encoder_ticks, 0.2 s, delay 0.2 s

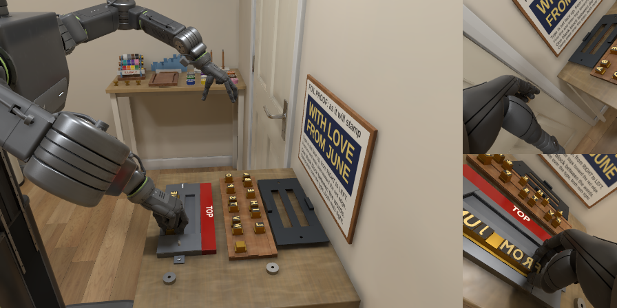R joints 82 41 -131 131 15 -77 120, 382 -143 30, 0 0 -100, 100 -8 0, 15, tips 13 25 104, 21 52 105, 5 53 104, -9 36 47, -18 35 42. L joints 113 66 -122 113 70 -45 42, 529 264 213, 0 0 -100, -97 26 0, 81, tips 13 10 103, 18 -89 104, 3 -90 105, -11 -90 102, -24 -88 86. Torso joints 855. Base. Camera 462 -766 555, 9 88 -47, 99 -11 0
2977,2517,562,3535,2214,1172,3411,15,13,25,104,21,52,105,5,53,104,-9,36,47,-18,35,42,3332,2794,658,3337,2841,1531,2527,81,13,10,103,18,-89,104,3,-90,105,-11,-90,102,-24,-88,86,855,0,0,2048

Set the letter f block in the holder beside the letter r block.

2976,2516,562,3534,2214,1172,3411,28,13,17,104,21,61,105,6,62,105,-9,36,48,-18,34,45,3332,2794,658,3337,2842,1531,2527,81,13,10,103,18,-89,104,3,-90,105,-11,-90,102,-24,-88,86,855,0,0,2048
